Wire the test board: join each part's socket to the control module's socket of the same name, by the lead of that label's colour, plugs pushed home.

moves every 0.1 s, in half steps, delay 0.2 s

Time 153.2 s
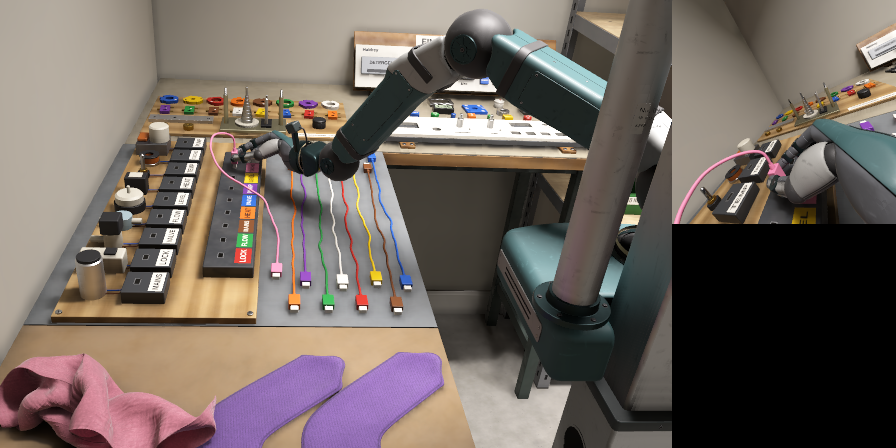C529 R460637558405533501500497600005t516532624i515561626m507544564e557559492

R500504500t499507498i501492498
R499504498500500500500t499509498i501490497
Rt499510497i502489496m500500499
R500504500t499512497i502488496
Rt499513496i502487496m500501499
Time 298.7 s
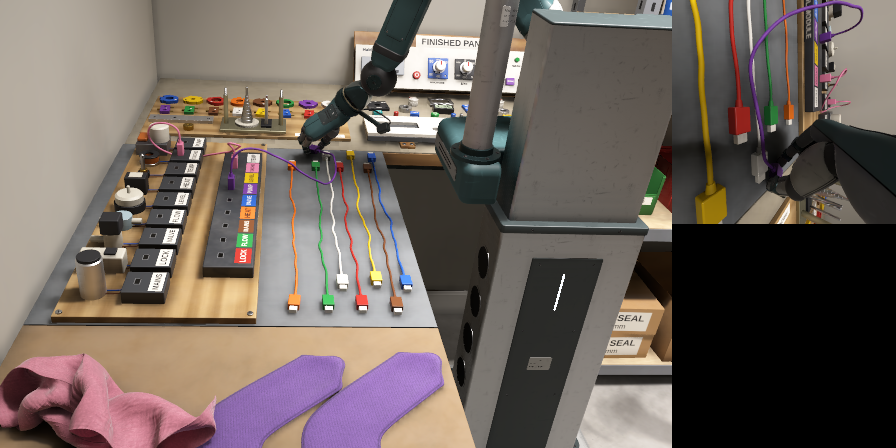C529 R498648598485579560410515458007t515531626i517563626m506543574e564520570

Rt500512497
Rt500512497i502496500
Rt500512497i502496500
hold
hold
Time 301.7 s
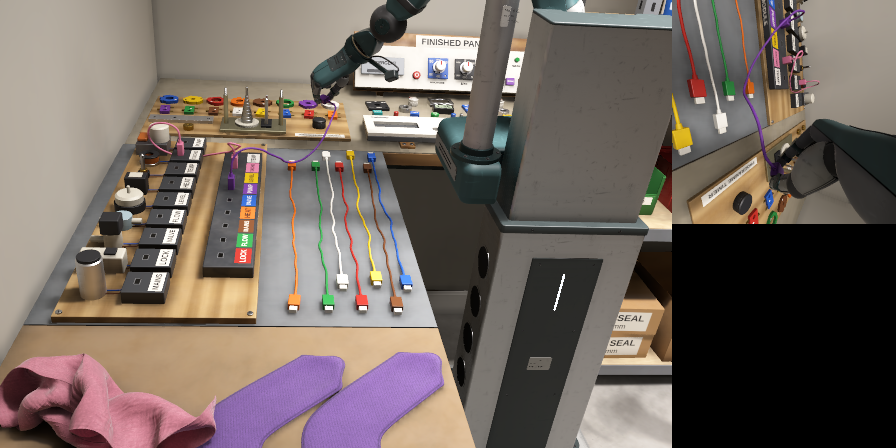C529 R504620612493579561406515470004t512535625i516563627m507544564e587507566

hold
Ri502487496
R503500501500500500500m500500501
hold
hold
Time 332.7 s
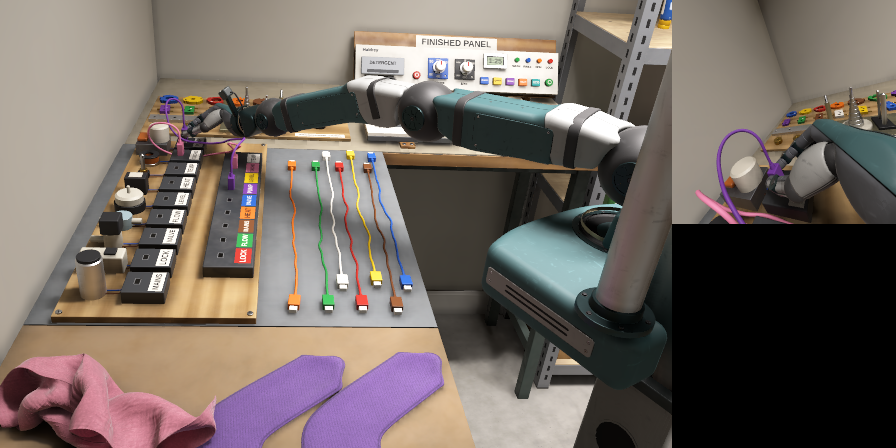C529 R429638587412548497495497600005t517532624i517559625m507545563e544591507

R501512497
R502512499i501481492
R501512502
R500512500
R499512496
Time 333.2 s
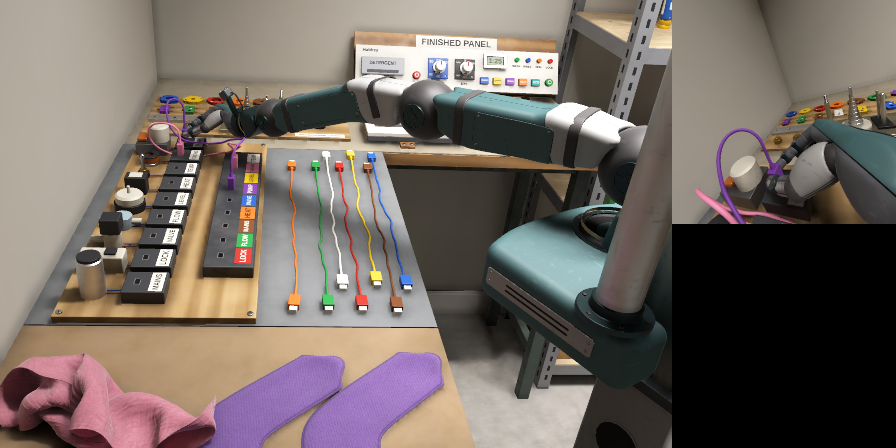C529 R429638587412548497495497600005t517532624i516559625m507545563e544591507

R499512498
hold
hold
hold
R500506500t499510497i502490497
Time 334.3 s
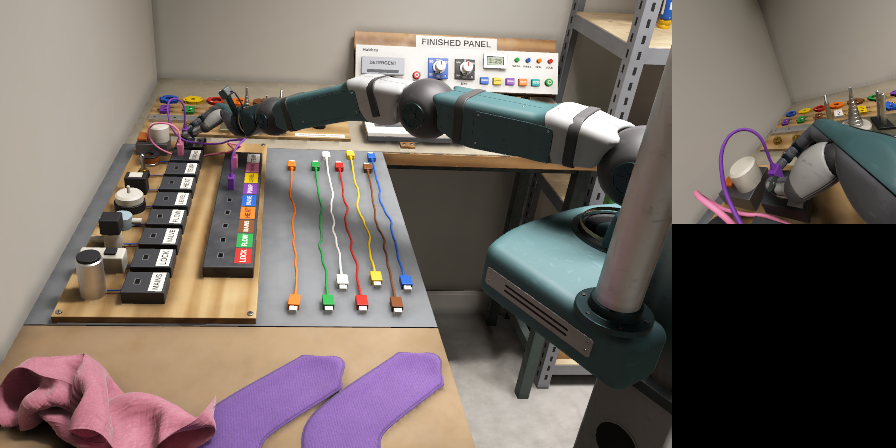C529 R429638587413549497495497600009t517529624i515562626m507545563e544590508

R497480499m500500504
R497476499t499501500m500500503
R497480499m500500502
R500488500m500500502
Rm500500502
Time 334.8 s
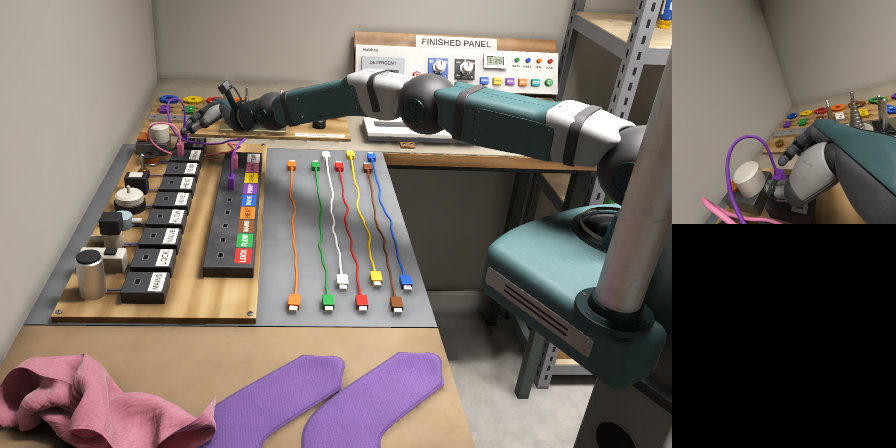C529 R429635587413549497495497600014t516526624i515567626m507543569e544588507

Rm500500502
R500500500m500500502
Rm500500502
Rm499500502
R499500498m499501502
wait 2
R500500500500500500500
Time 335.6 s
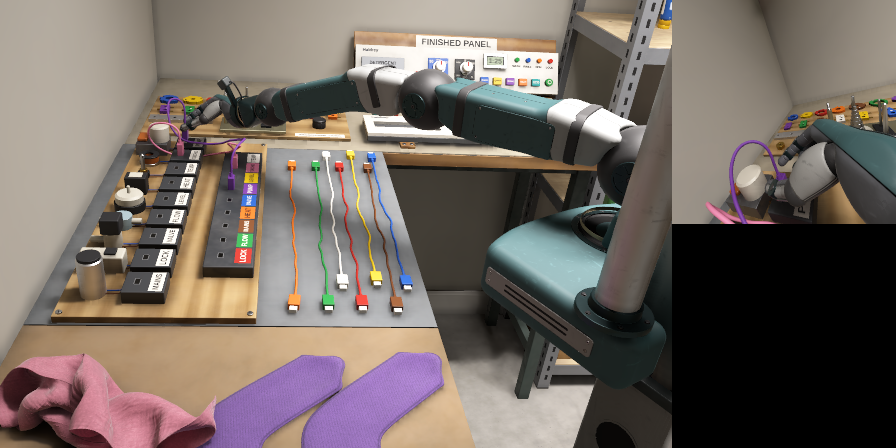C529 R429633587413549497495497600013t515527624i515567626m506543574e544586507

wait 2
Rt500505500i500494500
hold
Rt500505500i501493500
Rt500505500i501494500
Rt500505500
Rt500505500
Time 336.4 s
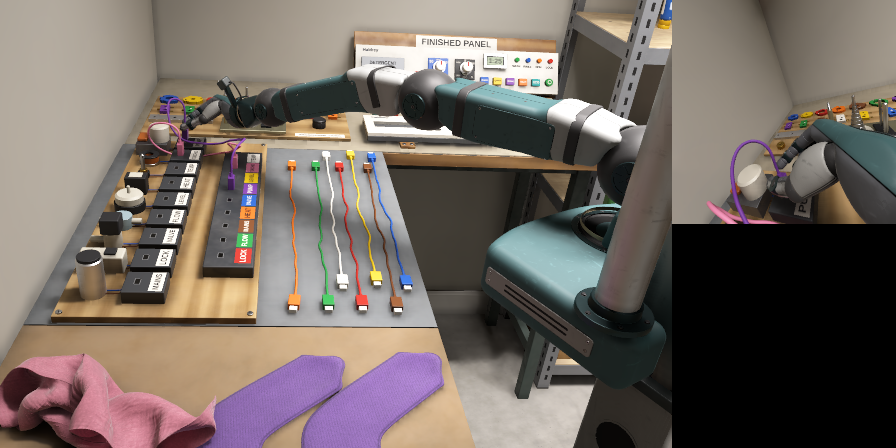C529 R429633587413549497495497600004t515533625i516559626m506544574e544586507

Rt500504499i501494498m500500499
Rt500501500i500499500m501500500
hold
Rt499500500i499501500
hold
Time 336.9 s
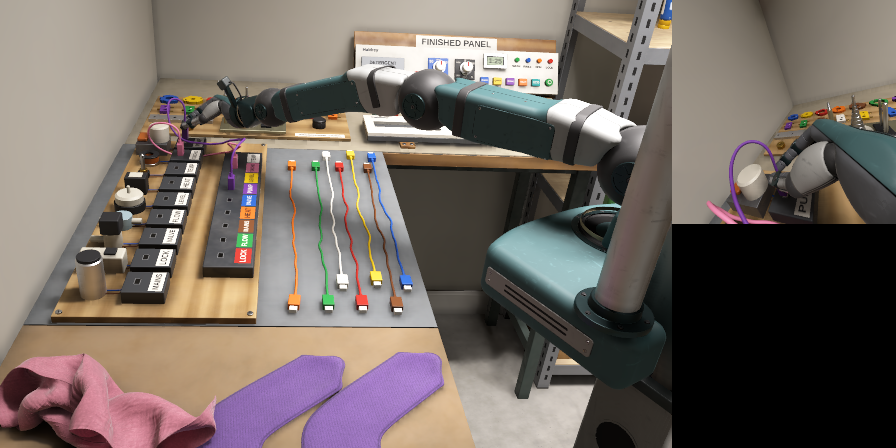C529 R429633587413549497495497600000t516537624i516556626m507544574e544586507

hold
R501502497m499500500
R501504497
R499506498
R500512500
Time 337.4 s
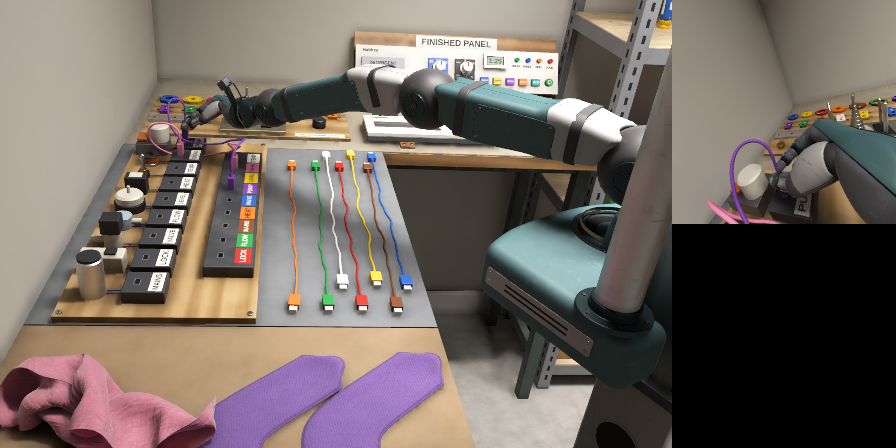C529 R429633586413549497495497600000t515537624i516556625m506544574e544586507

R500516500
R500520500
R498524501
R500528500
R499532498
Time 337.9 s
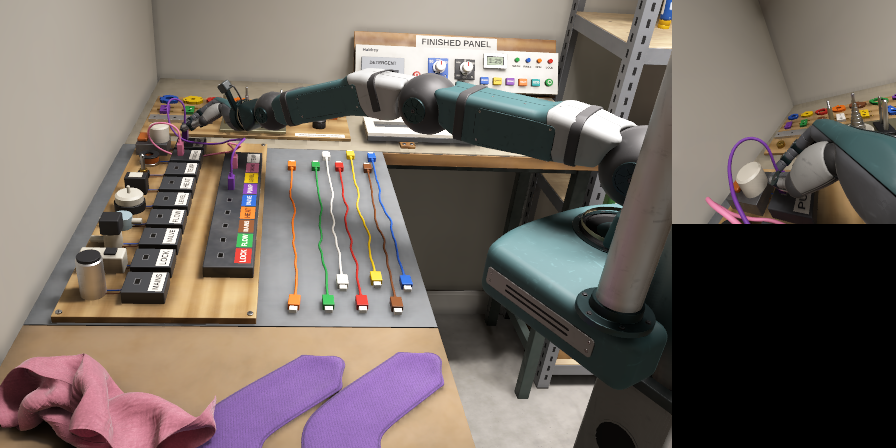C529 R428635586412548497495497600000t517537624i516556625m506544574e544589507

R501532497t497500500
R501534497t496500500
R500532500t495500500
R500528500i499499500
R499524498t493499500
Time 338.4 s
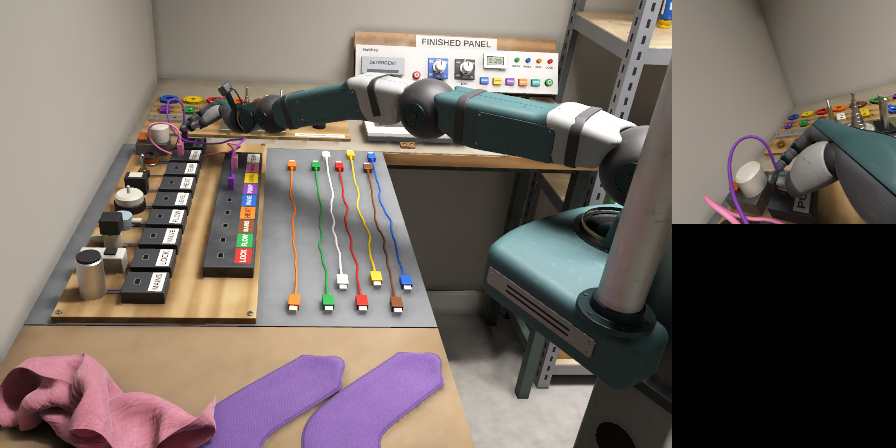C529 R428635587412547497495496600000t518538624i516557626m506544574e544591507

R501516497
R501508497t492499500
R500506500
Rt493499500
hold
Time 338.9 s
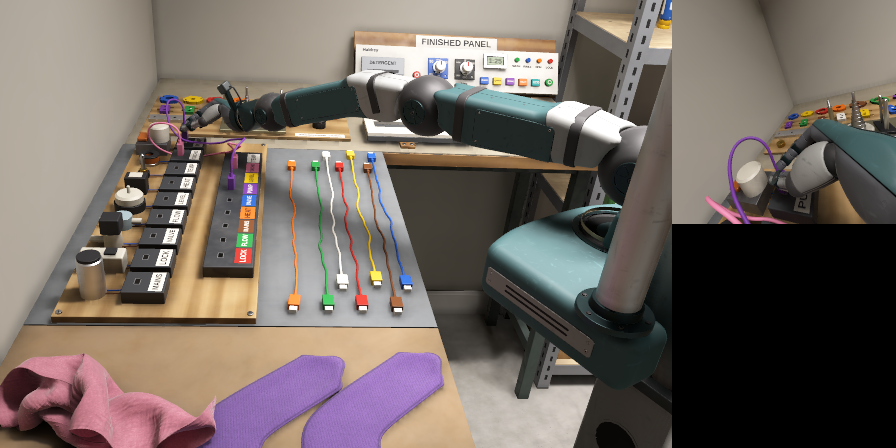C529 R428635586412548497495497600000t516537624i516557626m506544574e544589507

R502508499
hold
hold
hold
R500504500t494490500i498510500
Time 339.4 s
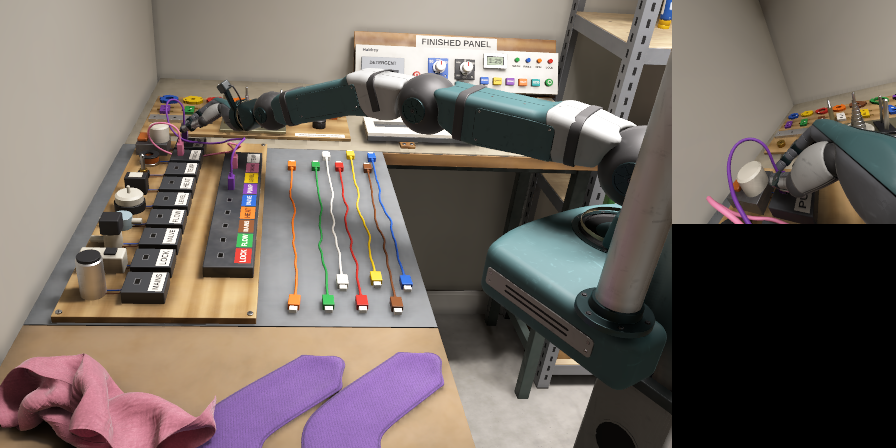C529 R428635586412548497495497600000t515537625i516556626m506544574e544588507

R500500500t494488499i498512499
Rt495487499
Rt497492499i500504500
R500498500t501497500i500500501
R500494500t504503500
Rt505504501
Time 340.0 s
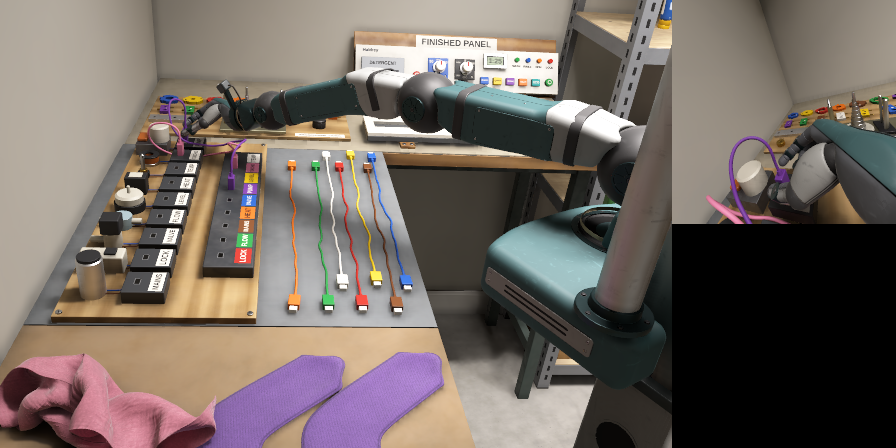C529 R428635586413549496495498600017t510524624i515567625m506544574e544588507

hold
Rt502502500
hold
Rt501500500
R500498500t500499500
R503496501
R503496501
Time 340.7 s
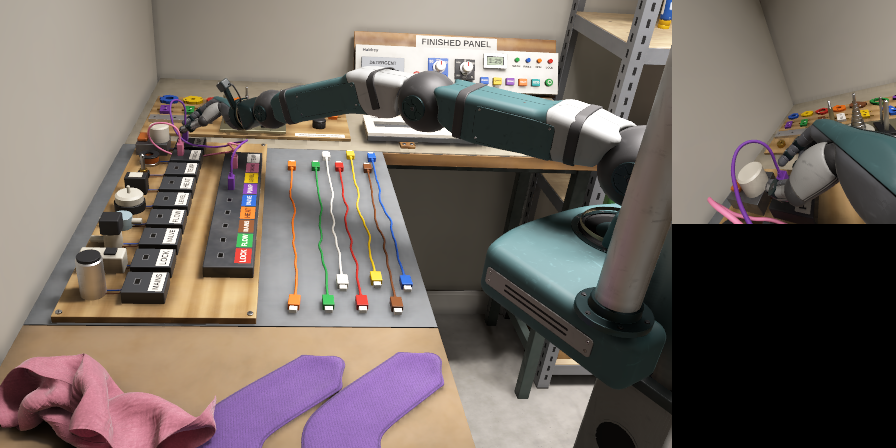C529 R428634586413549496495497600013t515528624i515567626m506544574e544587507

R503496501
hold
hold
hold
Rt500505500i501493500
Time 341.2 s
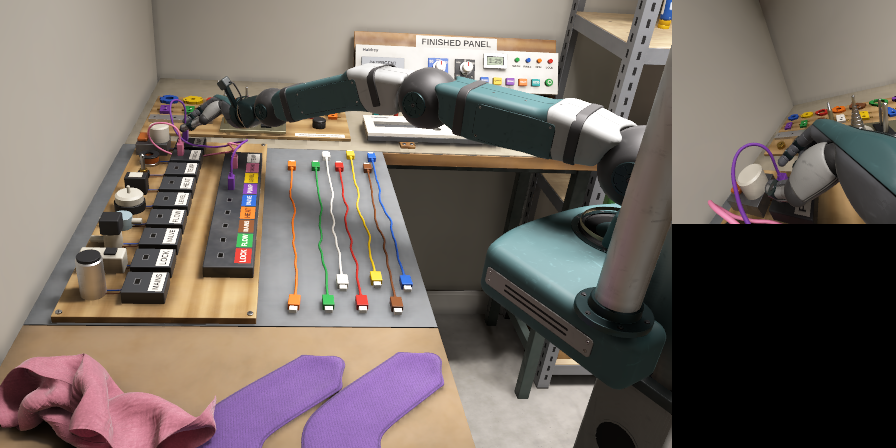C529 R429633586413549497495497600013t515527624i515567626m506544574e544586507

hold
Rt500505500i501493499
Rt500504500i500495499
Rt500504500
Rt500504500i500498500
Rt500501500
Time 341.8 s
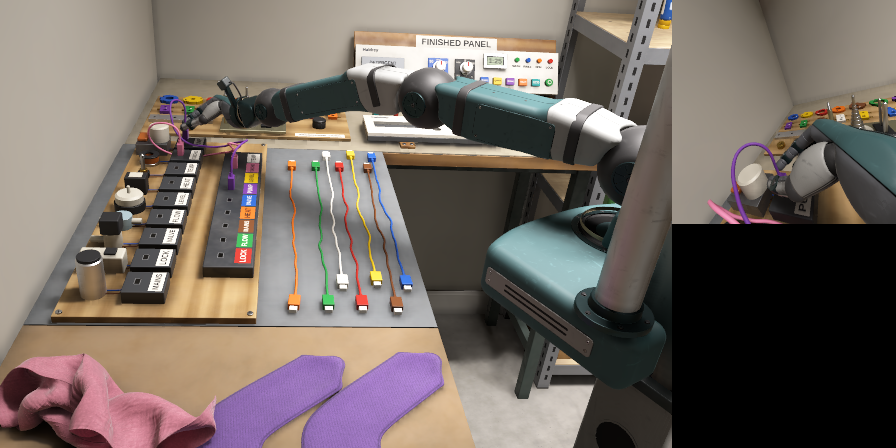C529 R429633586413549497495497600003t515533624i516558625m506544574e544586507

Rt500506498i501494498m500500498
Rt500503499i500498499m501500500
Rt500508498i501494498m500500498
Rt500509497i501492497m500500497
Rt500505499i501496499
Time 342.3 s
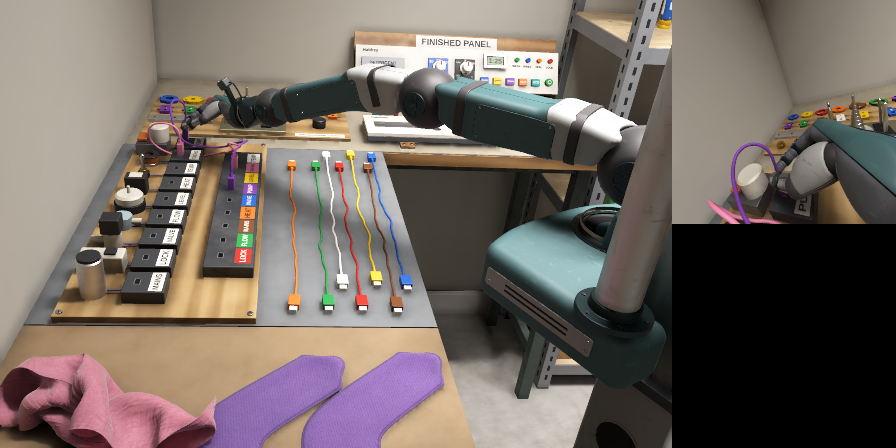C529 R429633586413549497495497600000t516537624i516555624m506544573e544586507

Rm500500497
Rm500500497
R500502500i500495498m500500497
R500504500i500495499m500500497
R500508500i500496499m500500497
R500514500m500500497
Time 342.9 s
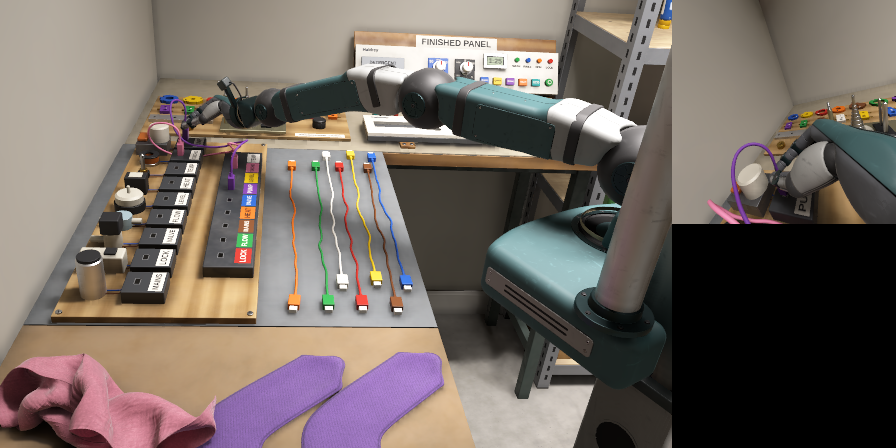C529 R429633586413548497495497600000t516538624i516554625m506544567e544586507

R500520500i501496499
R498526501t500504499i501497499
R497530499m500500501
R499534498t498503499i500498499m500500502
R501536497m500500503
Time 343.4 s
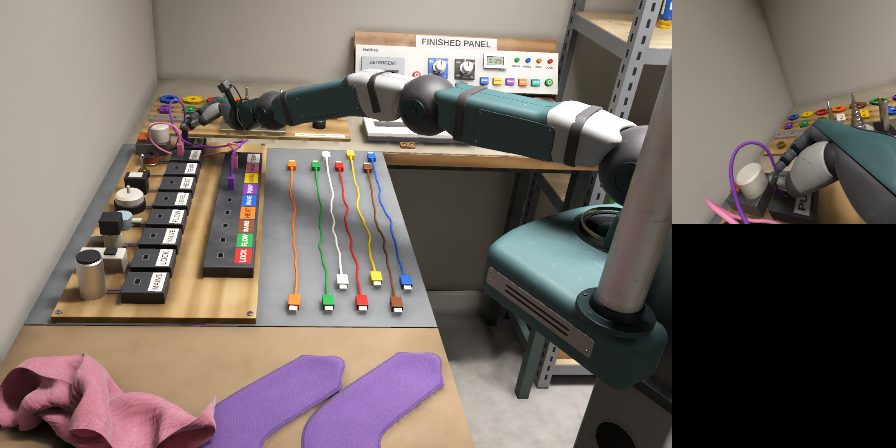C529 R428635586412547497495497600000t518538624i517554625m506544565e544590507

R502536499
R500536500t496505498i500494498m500500501
Rt496507498i500492498m500500498
R499530498t496508498i501490497m500500497
R501518497t497509497
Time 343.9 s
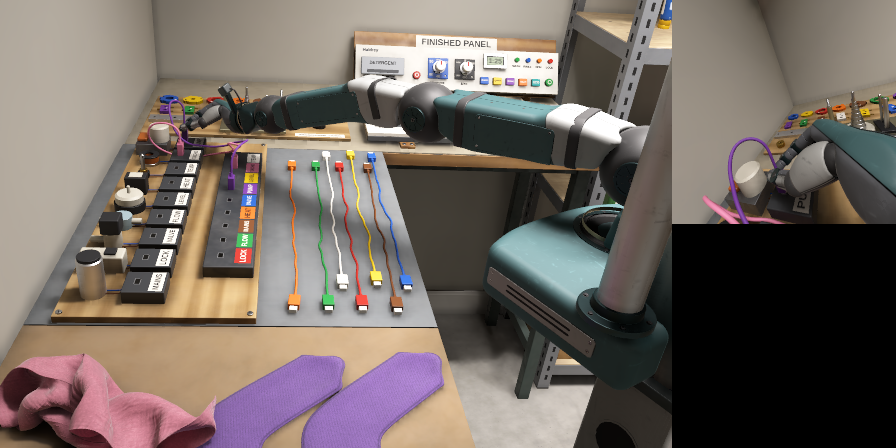C529 R428636587412547497495496600000t520538624i517555625m506544567e544593507

R501512497t496508497i500492497m500501498
R499502498t496505498i500494498m500501498
R499498498t496504499i500496499m500500499
Rt497503499i500497499m500499502
Rt497502499m500499503
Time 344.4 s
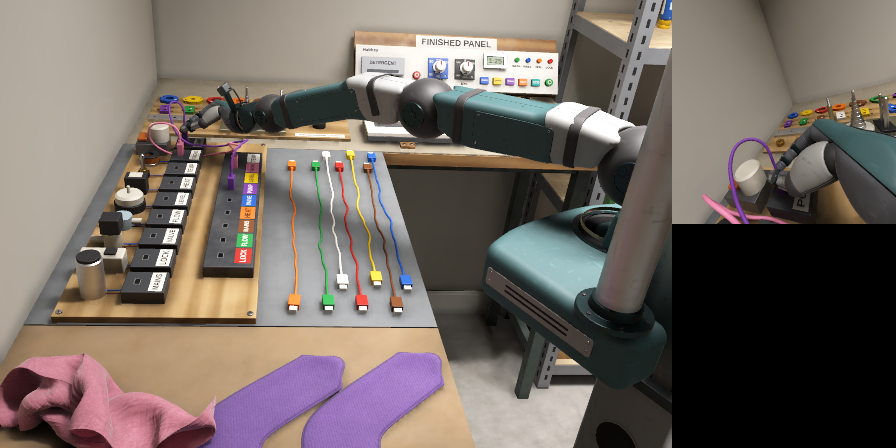C529 R428636586413548497495497600000t518538624i516555625m506545564e544590507

Ri500497499m500499504
Rt498502500i500498500m500500504
R500500500t498501500i500499500m500500502
Rt498496500i500503500m500500502
Rt498492500i499508500m500501503
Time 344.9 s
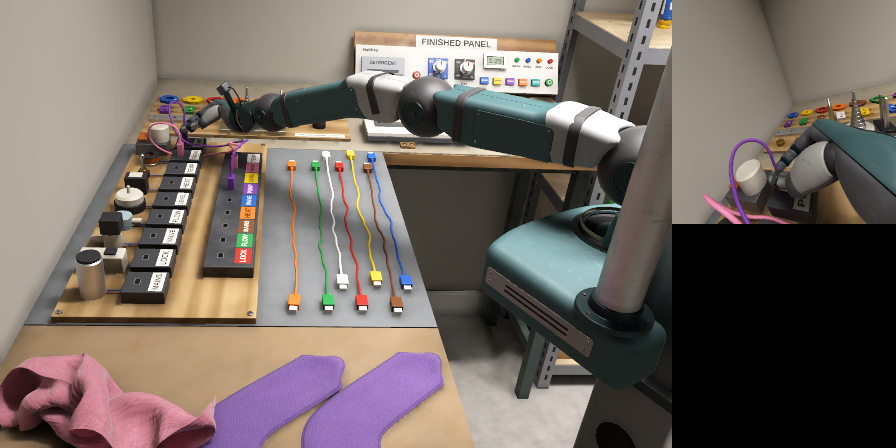C529 R428636586413548497495497600000t517538624i516556626m506544569e544589507

Rt499491500i499510500m500501504
Rt499492500i499509500m500500502
Rt500496500i500504500m500500502
Rt500499500
Rm500499501
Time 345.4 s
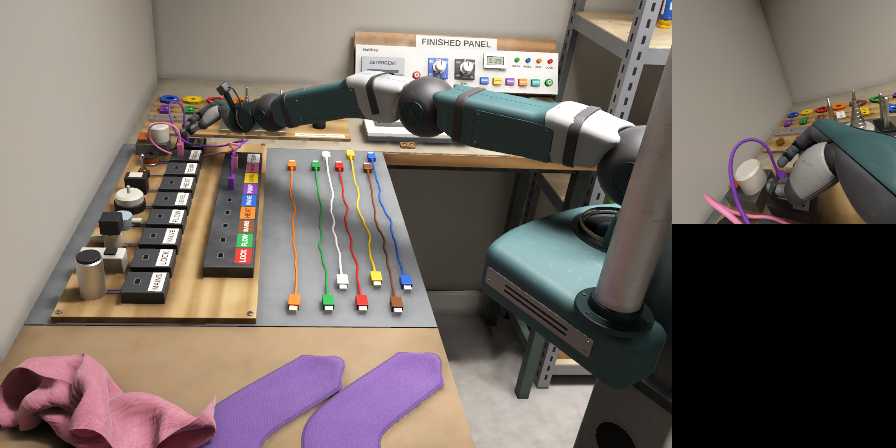C529 R428636586413549496495498600012t515528624i515565626m506544572e544589507

Rm500499501
hold
R500498500
R500496500
R500496500
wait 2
R506494500t500499500i500501500
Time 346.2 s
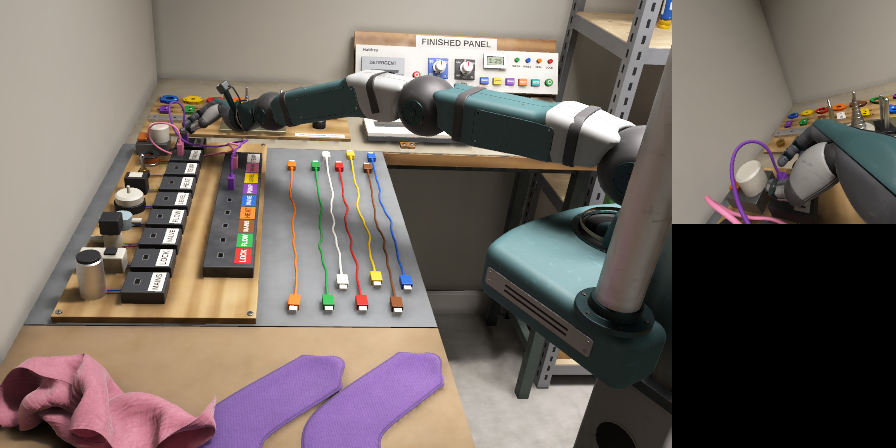C529 R428635586413549497495497600012t515528624i516566626m506543574e544589507

R513488501
R524478502500502500500
R536472500500502500500t500499500
R559456499500504500500
R584446497500506500500
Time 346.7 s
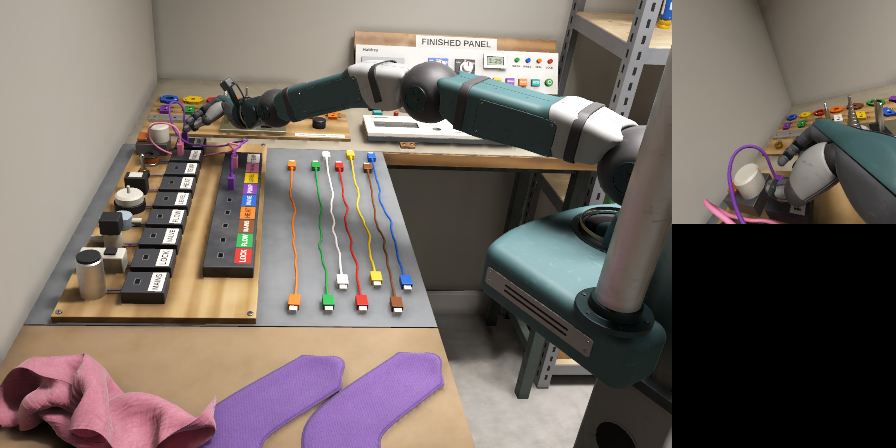C529 R431633587413549497495497600013t515527624i516567626m506543574e545581508

R609440494500508500500
R621440492499510498500
R624440491499512498500
R623442487499510498500
R614446467505504490500
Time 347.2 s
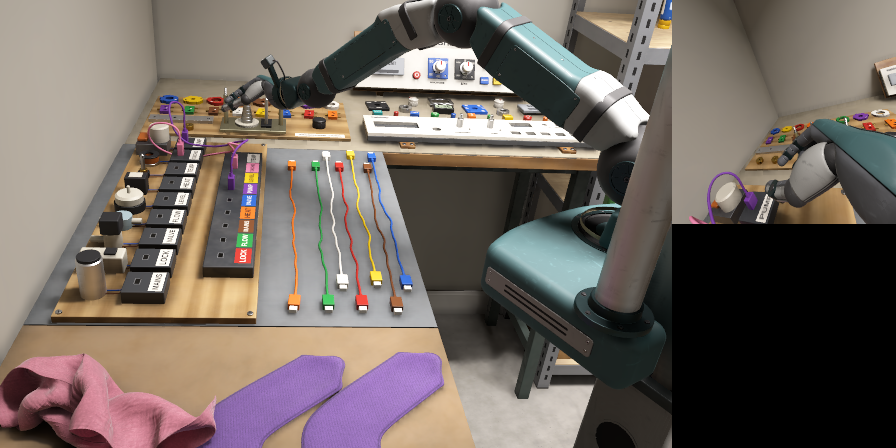C529 R458617586413548505504497600014t515526624i516567626m506543574e559542504

R598454441509496479500
R560472403518482468500
R525490376525466459500
R505500362530458453500
R500502360530454453500
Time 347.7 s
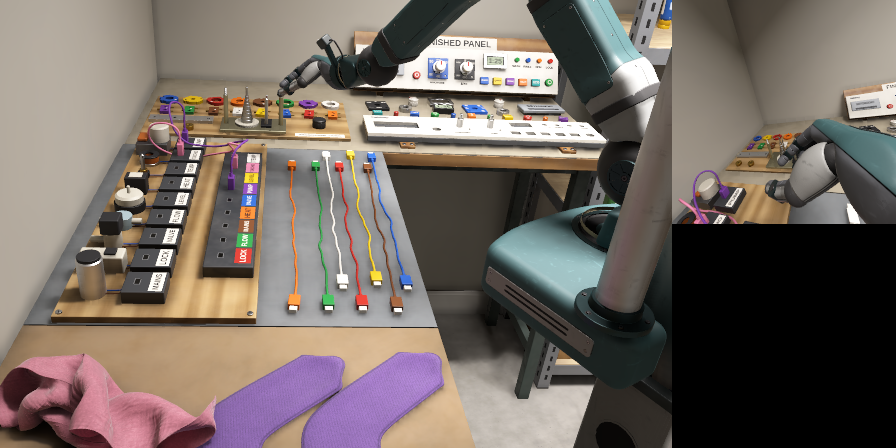C529 R482607573419559507501489599014t515526624i516567626m506543574e572523494

R498500356530452455500
R497502354533448456500
R497502352534444460500
R497502352535442462500
R499504351536440463500
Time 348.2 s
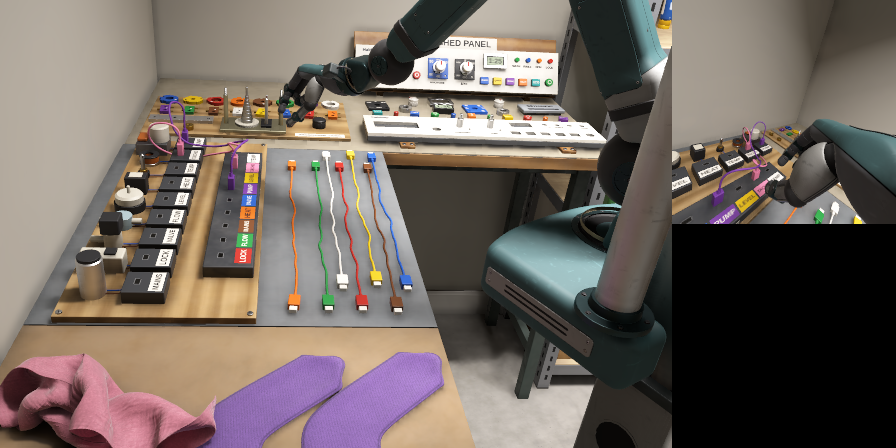C529 R486608533451587501448470580014t515526624i516567626m506543574e582511474

R499504351536438465500
R497504354535436468500
R499504353536434472500
R500504355537432474500
R503504356536432476500
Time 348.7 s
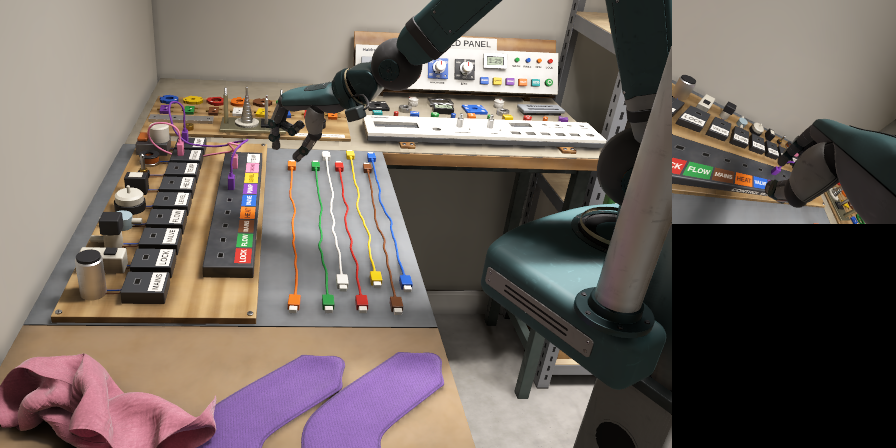C529 R488609496477596514407474527014t515526624i516567626m506543574e589506462

R503506358535432481500
R505506364534432483500
R504504383529440487500
R502504408523454492500
R500502442511474496500
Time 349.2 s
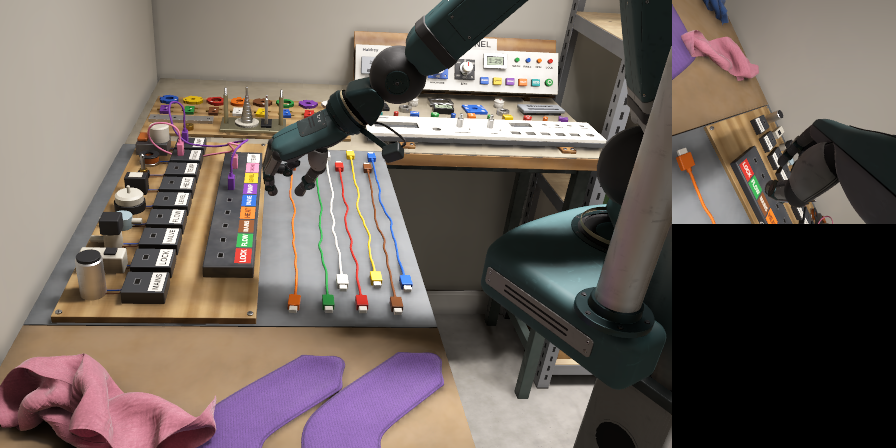C529 R490611463480592534408494462014t515526624i516567626m506543574e592505455

R499500475503490497500
hold
hold
hold
hold
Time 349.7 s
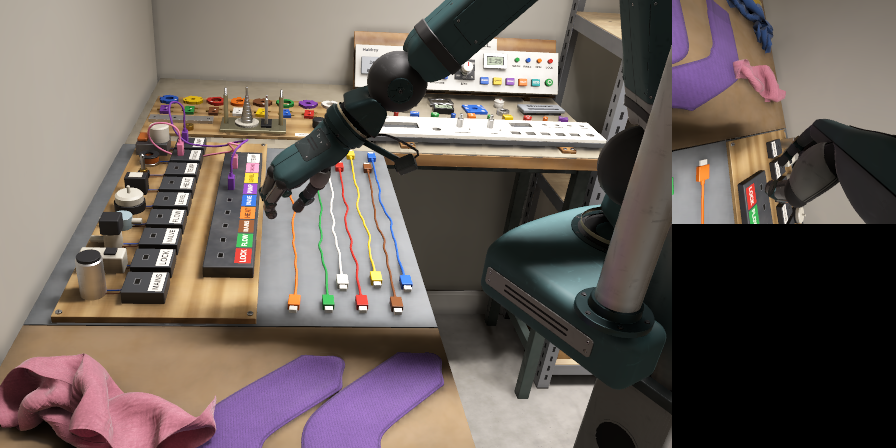C529 R490611454477590537415500448014t515526624i516567626m506543574e592505454

B500500497
B500500486
B500500471
B500500455
R501500502 B500500444
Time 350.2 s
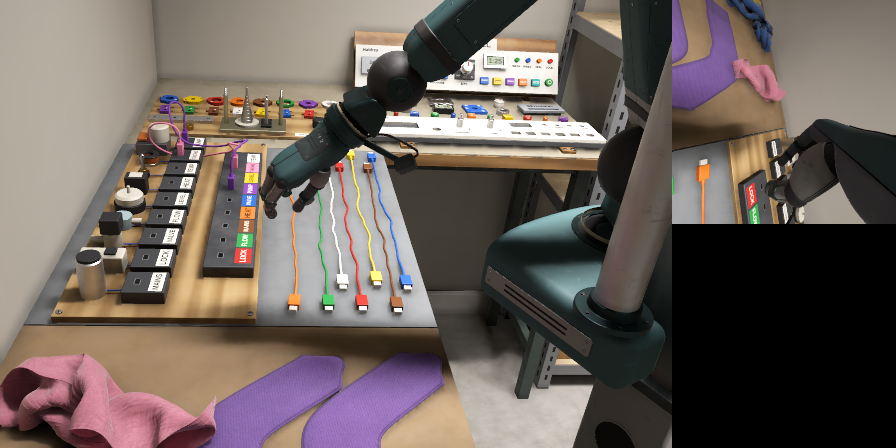C529 R490611457478590538414500450014t515526624i516567626m506543574e593505455

R501500502 B500500434
B500500429
B500500427
B500500430
B500500435
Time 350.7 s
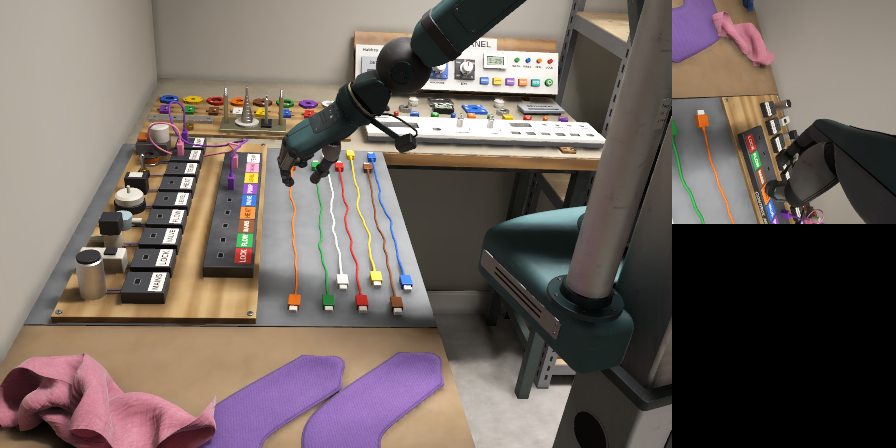C529 R496611483486590542405500468014t515526624i516567626m506543574e596505460

B500500443
B500500454
B500500468
B500500483
R499500498 B503500496
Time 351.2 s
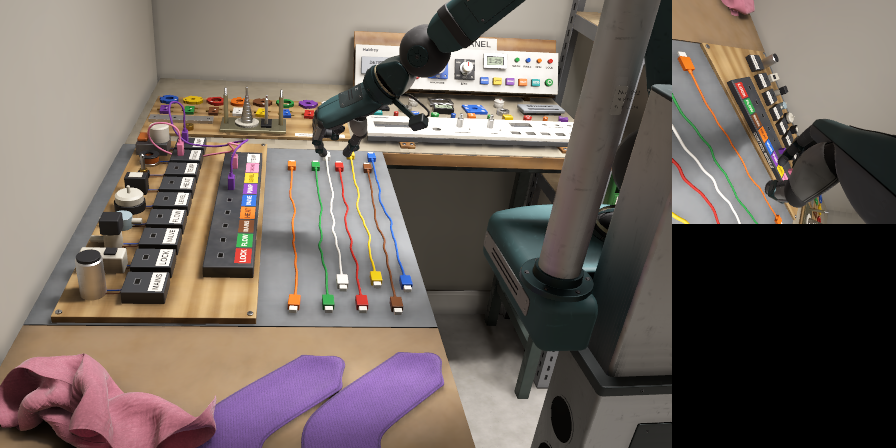C529 R509611511497590543400500492014t515526624i516567626m506543574e601505465

B511500501
B523500502
B535500501
B545500500
B553500500
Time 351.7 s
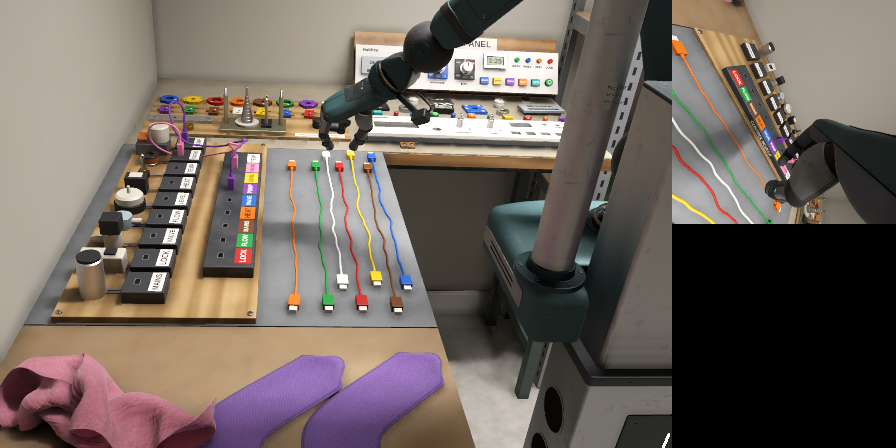C529 R510611519497590544400500493014t515526624i516567626m506543574e600505474

B559500500
B563500500
B566500499
B567500499
B564500500
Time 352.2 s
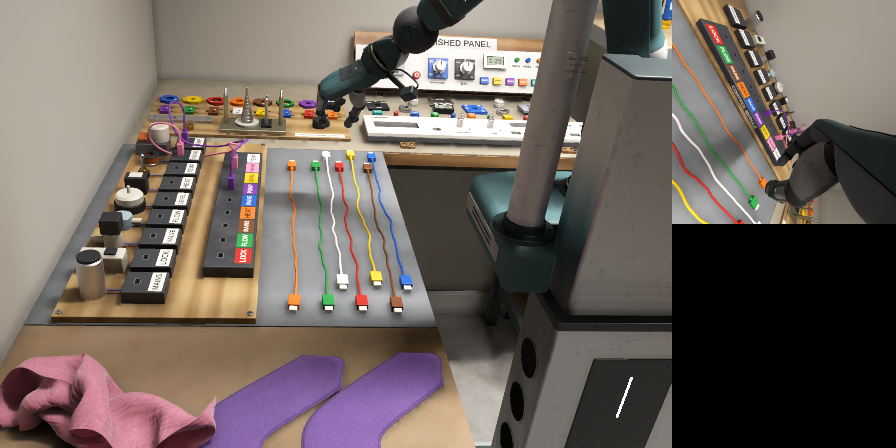C529 R508611546497590544400500493014t515526624i516567626m506543574e599505499

B560500500
B555500500
B547500500
B538500500
B527500500
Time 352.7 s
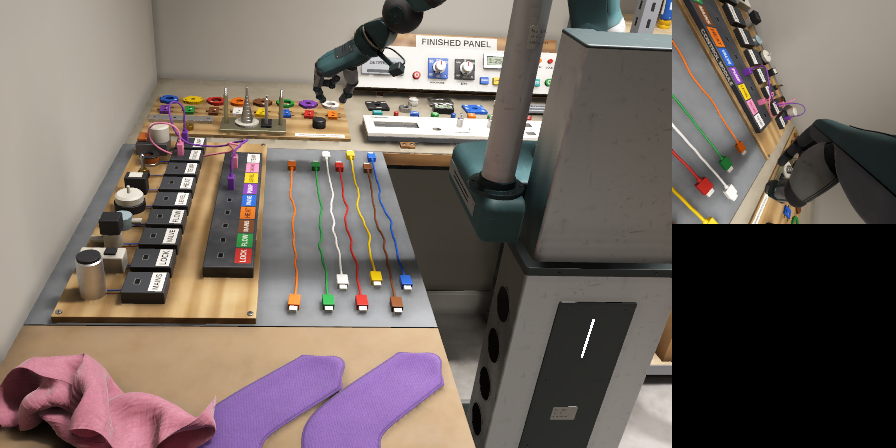C529 R506611580497590543400500494014t515526624i516567626m506543574e597505532

B516500500
hold
hold
hold
hold
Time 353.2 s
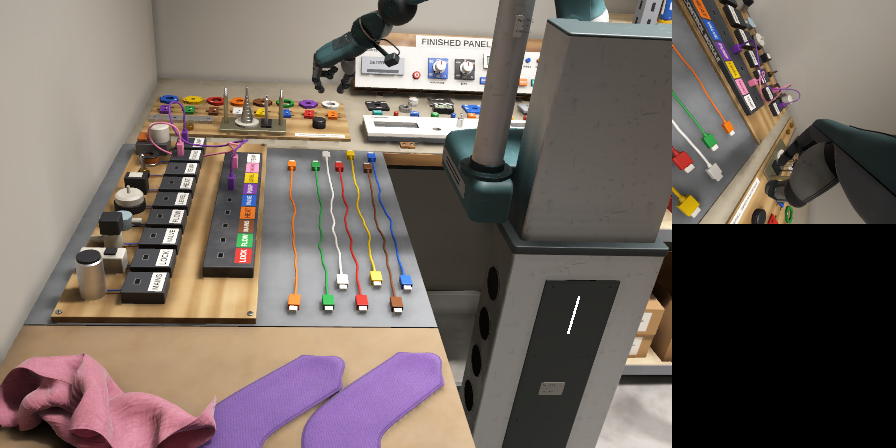C529 R505611593497590543400500494014t515526624i516567626m506543574e596505545

hold
hold
R500550500
R500600504
R496622506
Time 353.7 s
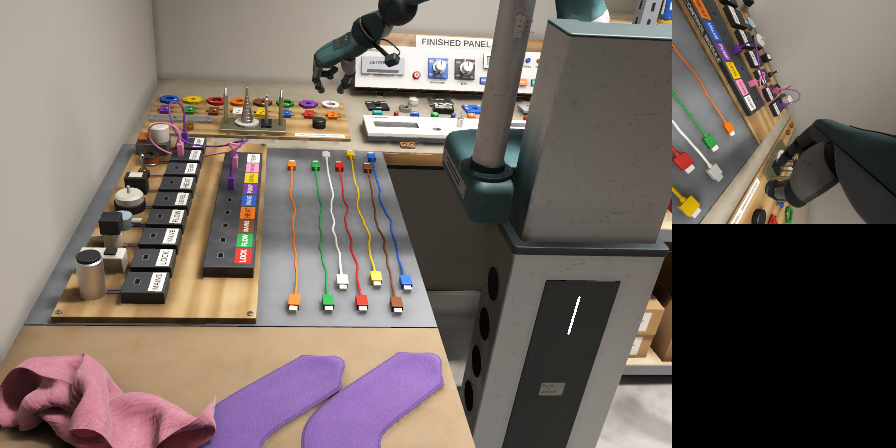C529 R505611592497590544400500494014t515526624i516567626m506543574e596505545

R497610503
R502568499
R502524499
hold
hold
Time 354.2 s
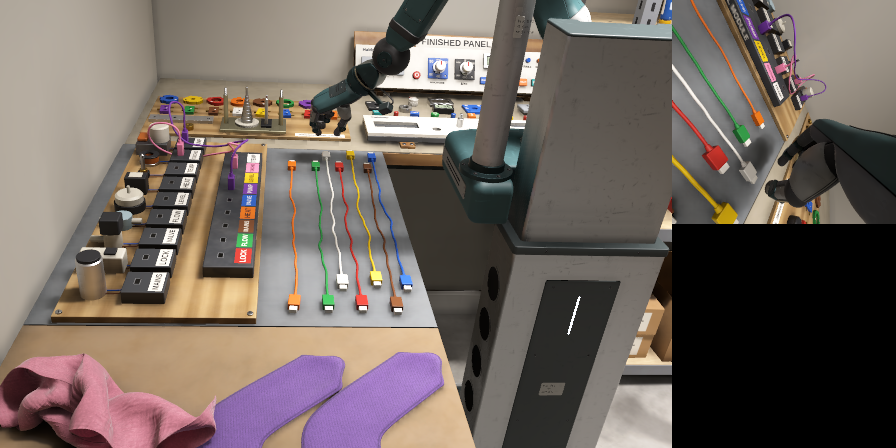C529 R505637593498590544400500494014t515526624i516567626m506543574e577513554

hold
R499512498
R500524496
R500534496
R498536494
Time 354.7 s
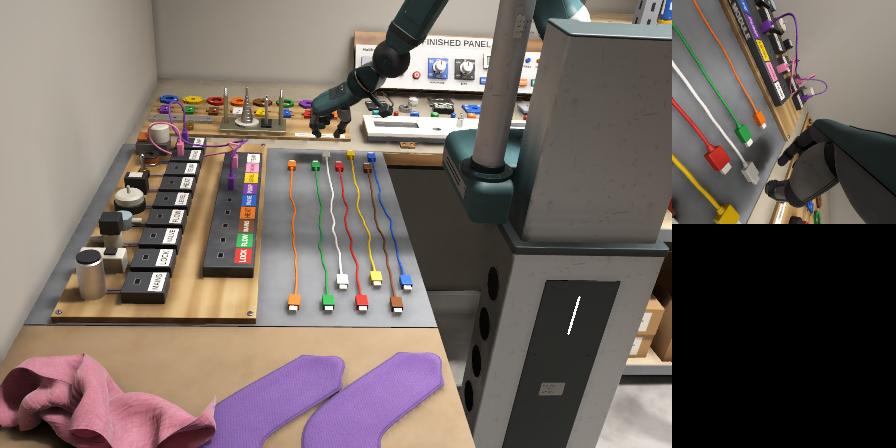C529 R505638593497590544400500494014t515526624i516567626m506543574e575514555

R500534496
R501526497
R499520498
R499516498
R500512500
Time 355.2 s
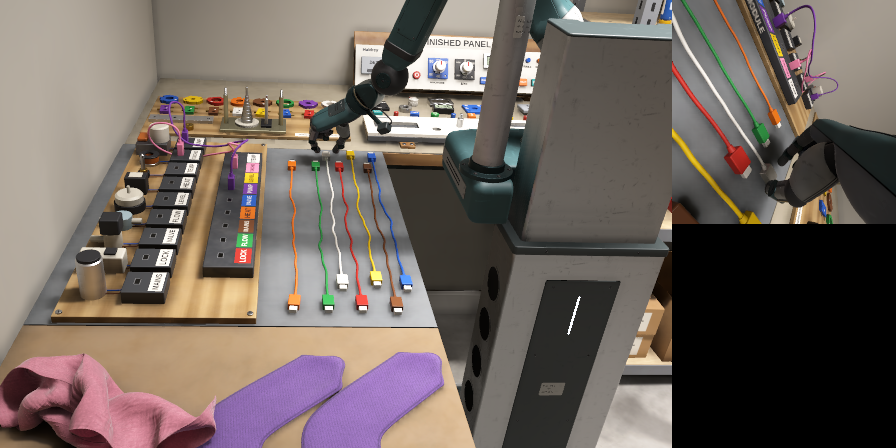C529 R505646592497590543400500493014t515526624i516567626m506543574e570518557

R500510500
hold
hold
Rt500505500i500495500
hold
Rt500505500i500494500
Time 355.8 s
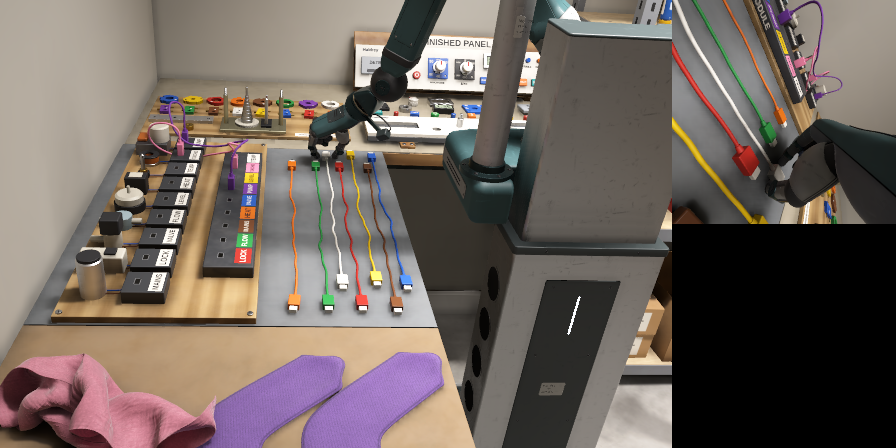C529 R505649592497590543400500493014t515526624i516566626m506543574e567520559

Rt500504500i501493500
Rt500504500i501492499
Rt500500499i501494499
Rt500505498i501491497m500500499
Rt501511496i502486495m500500497
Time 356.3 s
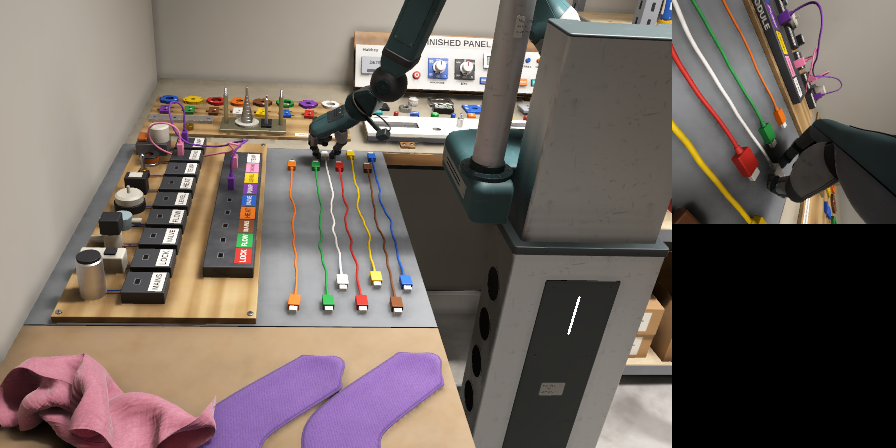C529 R504649592497590543400499493006t515532625i515562627m506543574e567520558

Rt502515495i503484494
Rm500500497
Rm500500497
Rt501514496m500500497
Rm500500497
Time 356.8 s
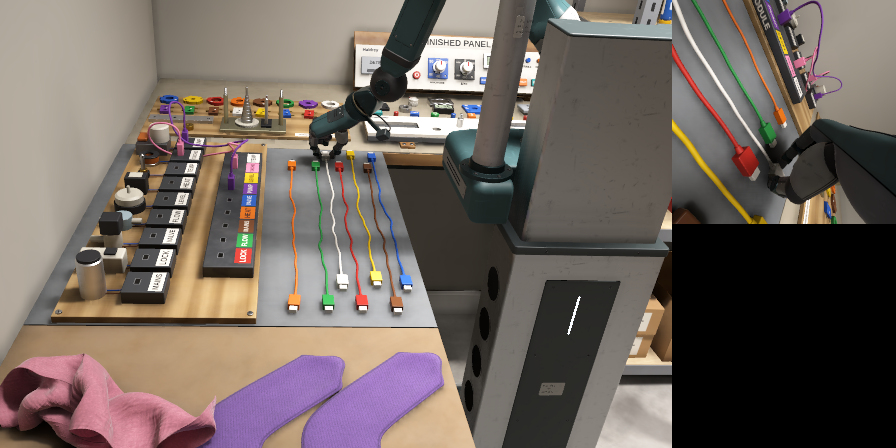C529 R504649592497590543400500493004t515533624i516560626m507544571e567520559

hold
R502496499m500500497
R502488499
R502470499t502512497i502487496m500500497
R500456500499502503500t501507498i501491497m500500497
R497452497489514510500t501506499i501493498m500501498
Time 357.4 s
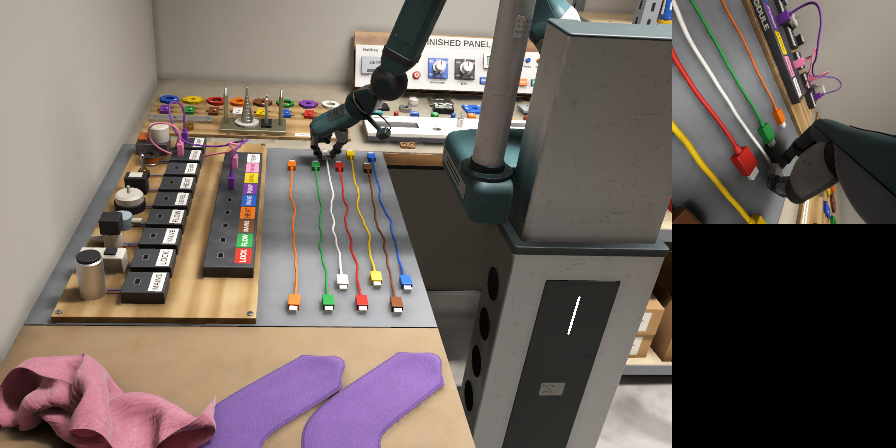C529 R505647592497590543400500493005t515532624i516560626m507544566e570518557

R491456493478528521500
R488466490473534525500
R490476489470536528500m500500501
R490482489468536529500
R490484489469534531500t501508498
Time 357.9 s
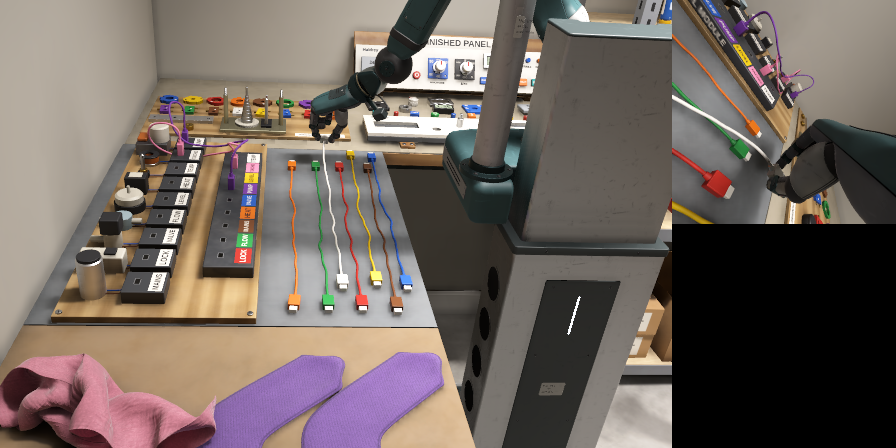C529 R503637590492594532401487511006t515531624i516560626m507545563e576514554

R491484488469532531500i500493498
R491484488467532531500
R490484489464532530500
R491486488464530530500
R491486488465528532500
